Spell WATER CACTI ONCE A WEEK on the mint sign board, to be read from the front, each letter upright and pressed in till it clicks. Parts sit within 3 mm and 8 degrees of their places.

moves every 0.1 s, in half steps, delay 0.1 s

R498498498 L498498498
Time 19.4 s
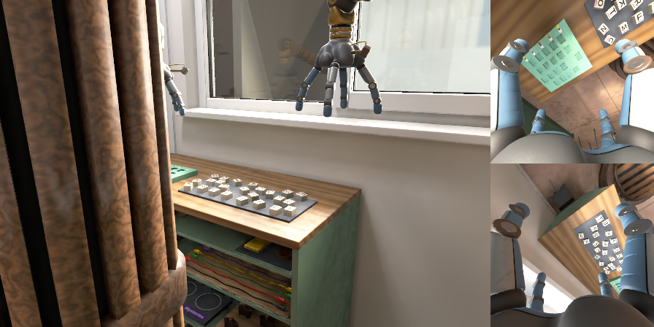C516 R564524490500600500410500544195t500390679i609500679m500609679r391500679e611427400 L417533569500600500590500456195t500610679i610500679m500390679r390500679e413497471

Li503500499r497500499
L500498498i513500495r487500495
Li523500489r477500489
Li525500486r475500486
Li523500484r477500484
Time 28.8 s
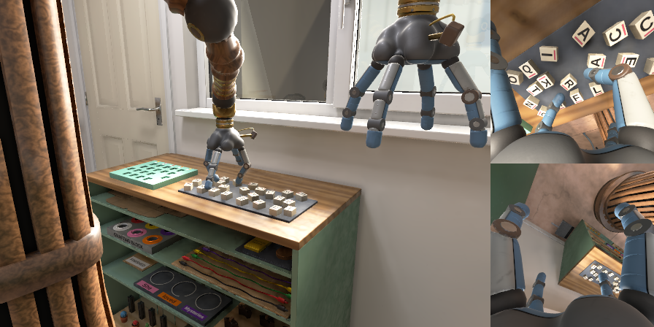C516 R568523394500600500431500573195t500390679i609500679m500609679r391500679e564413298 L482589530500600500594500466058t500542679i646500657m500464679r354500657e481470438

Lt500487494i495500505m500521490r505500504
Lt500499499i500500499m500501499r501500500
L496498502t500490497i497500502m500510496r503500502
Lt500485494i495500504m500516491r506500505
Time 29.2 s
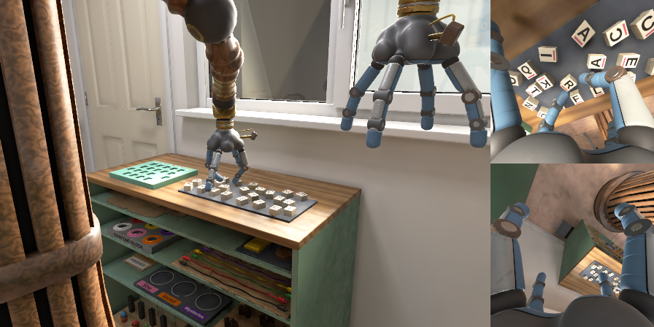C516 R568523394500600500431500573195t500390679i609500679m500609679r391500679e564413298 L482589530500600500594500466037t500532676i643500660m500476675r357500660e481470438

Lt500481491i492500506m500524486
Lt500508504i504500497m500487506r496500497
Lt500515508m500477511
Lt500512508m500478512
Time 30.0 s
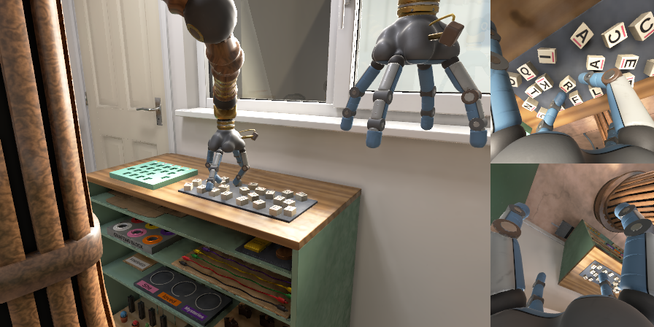C516 R568523394500600500431500573195t500390679i609500679m500609679r391500679e564413298 L483590529500600500594500466041t500530678i646500658m500469679r354500658e481470438

L507504496
L508504498
L508502498
L507502496
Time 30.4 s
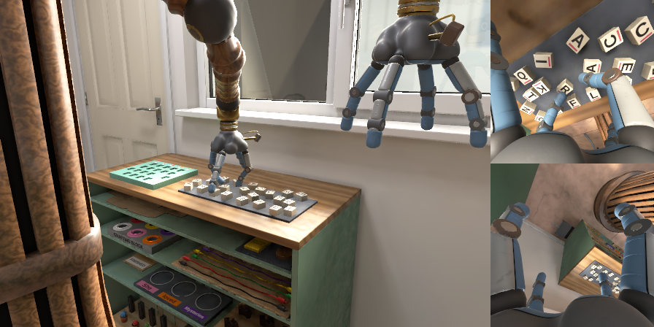C516 R568523394500600500431500573195t500390679i609500679m500609679r391500679e564413298 L485591529500600500594500465042t500531679i646500658m500469679r354500658e481470438

L505504497502502499500
L500506500
L497506499500500500500
L497498499500500500500
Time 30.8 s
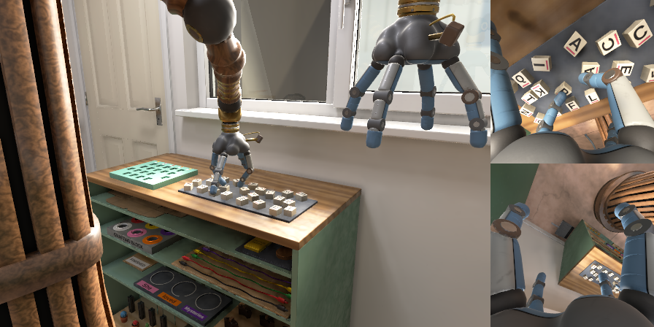C516 R568523394500600500431500573195t500390679i609500679m500609679r391500679e564413298 L487592528500600501593500464042t500530679i646500658m500469679r354500658e481471438

hold
hold
hold
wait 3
L496496500
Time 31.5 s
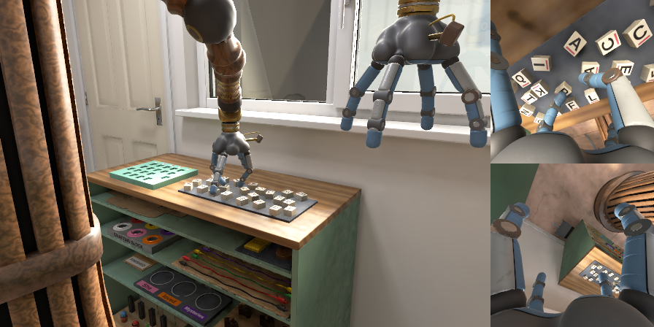C516 R568523394500600500431500573195t500390679i609500679m500609679r391500679e564413298 L487592528500600501593500464042t500531679i646500658m500469679r354500658e481471437

L492492502498500501500
L469494510
L449500519
L459512513
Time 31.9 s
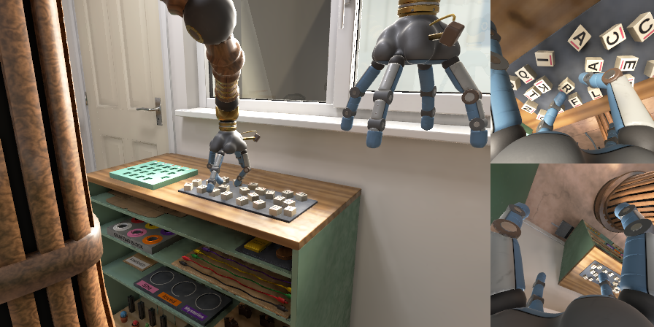C516 R569524394500600500431500573195t500390679i609500679m500609679r391500679e564413298 L482591530499600500593501464042t500531679i646500658m500469679r354500658e481471438

L484522504
L498520501
L498512501t500497500m500502500
L497506499t500495500m500504500
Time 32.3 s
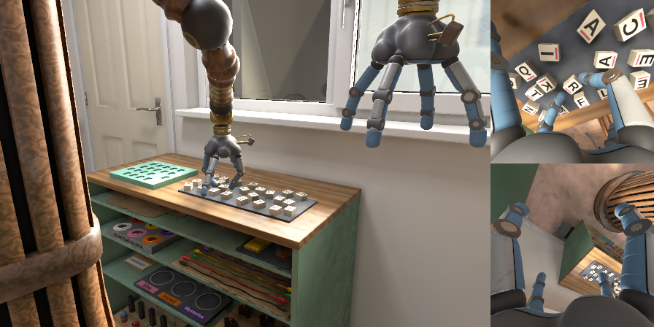C516 R568523394500600500431500573195t500390679i609500679m500609679r391500679e564413298 L479595531499600500593500464042t500531679i646500658m500469679r354500658e479474440

Lt500495500m500505500
Lt500495500m500505500
Lt500495500m500505500
Lt500495500m500505500
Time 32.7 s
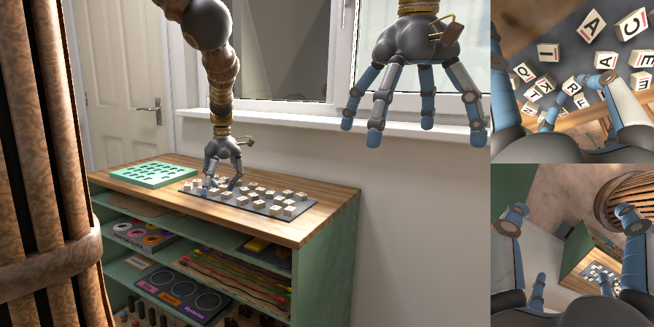C516 R568523394500600500431500573195t500390679i609500679m500609679r391500679e564413298 L479595531499600500593500464031t500525679i646500658m500474679r354500658e478474441

Lt500499500m500501500
Lt500498498i497500502m500503498r503500503
L498496501i496500504r506500505
L498476501t500496498i494500505m500506498
L496456502499498498500t500496499i493500505r503500503
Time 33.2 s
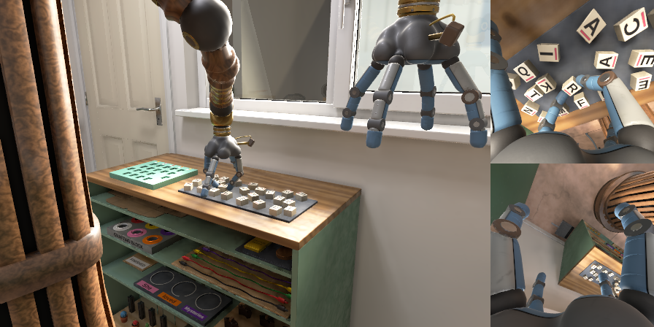C516 R569523394500600500431500573195t500390679i609500679m500609679r391500679e564413298 L479595531499600500593500464029t500524679i644500659m500475679r356500660e478474441

L487458509499492498500i495500504r504500503
L476468522500484500500i496500503m500505498r504500503
L459470546500470500500r502500502
L442470564500456500500r502500501
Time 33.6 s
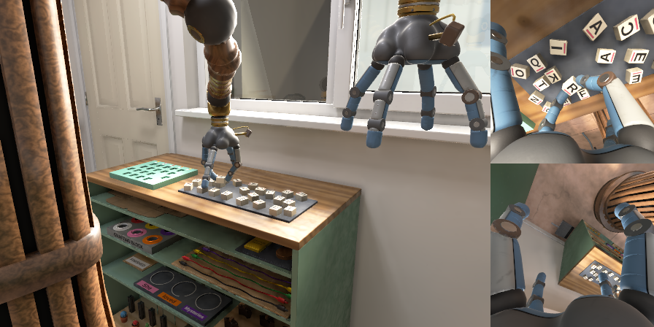C516 R568523394500600500431500573195t500390679i609500679m500609679r391500679e564413298 L477587534500600500596500470028t500523679i638500664m500475679r362500664e481471441

L425470583500444500500
L414466596500438500500r500500499
L408466599500434500500r501500500
L410466598500432500500
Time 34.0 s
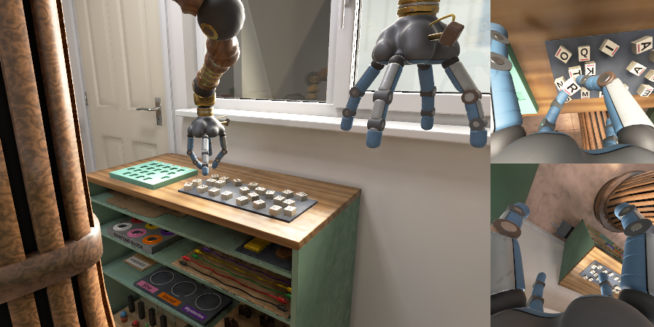C516 R569523394500600500431500573195t500390679i609500679m500609679r391500679e564413298 L461580551500600500599500511028t500523679i636500665m500475679r364500665e485467460

L410466598501434502500
L412468597501436502500
L420474587501442502500e478472613
L430482575501450502500
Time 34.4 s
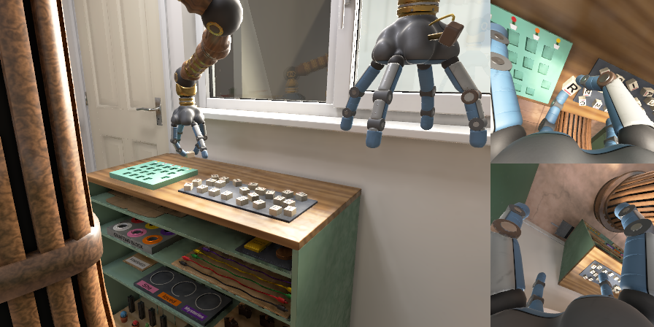C516 R568523394500600500431500573195t500390679i609500679m500609679r391500679e564413298 L442573573500600499581500559028t500523679i636500665m500475679r365500666e483461488

L450492555503462501500
L468504534502476499500
L484510516502490499500
L495510503
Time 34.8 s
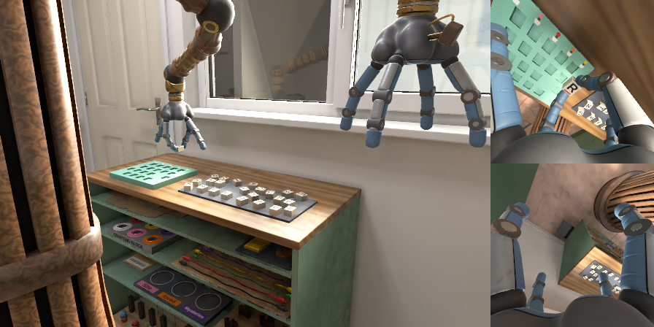C516 R568523394500600500431500573195t500390679i609500679m500609679r391500679e564413297 L430571586500600499559501581028t500523679i636500665m500475679r365500666e477458505

L499506498
hold
hold
hold
